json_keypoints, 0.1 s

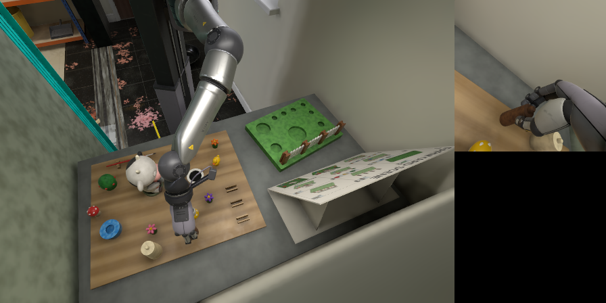R 197 -739 110, 0 0 -100, 28 -96 0, 15, tips 13 26 104, 20 54 106, 6 54 105, -8 35 48. Base. Camera 309 -852 702, -8 53 -84, 99 17 1
{"arm": {"points": [197.1, -739.1, 230.1, 192.4, -721.6, 110.1, 202.3, -755.5, 110.0], "thumb": [12.7, 25.8, 104.5], "index": [20.2, 53.8, 105.6], "middle": [5.6, 53.7, 105.5], "ring": [-8.3, 34.8, 47.7]}, "base": [0.0, 0.0, 0.000]}

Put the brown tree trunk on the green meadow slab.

{"arm": {"points": [215.6, -700.2, 249.8, 212.2, -690.2, 129.8, 220.3, -709.4, 129.7], "thumb": [13.7, 38.9, 100.5], "index": [19.2, 47.5, 103.9], "middle": [5.2, 47.1, 102.8], "ring": [-8.3, 35.8, 46.7]}}
